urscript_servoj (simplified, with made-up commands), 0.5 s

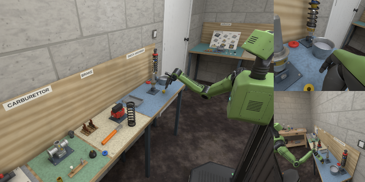R joints 30 32 92 -94 76, 595 -448 81, 35 7 -93, 20 -98 1, 40, tips 15 9 124, 15 84 125, 6 43 74, -10 40 66. Torso joints 577. Base. Camera 291 878 768, 37 -80 -48, -92 -40 -3
servoj([0.5264, 0.5665, 1.6141, -1.6416, 1.3246])
rq_move(148)
set_thumb([0.015, 0.009, 0.124])
set_index([0.015, 0.084, 0.125])
set_middle([0.006, 0.043, 0.074])
set_ring([-0.010, 0.040, 0.066])
set_torso([0.577])
set_base([0.000, 0.000, 0.0000])

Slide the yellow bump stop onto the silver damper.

servoj([0.5175, 0.5610, 1.5975, -1.6223, 1.3214])
rq_move(163)
set_thumb([0.015, 0.013, 0.124])
set_index([0.015, 0.080, 0.125])
set_middle([0.006, 0.044, 0.074])
set_base([0.000, 0.000, -0.0007])
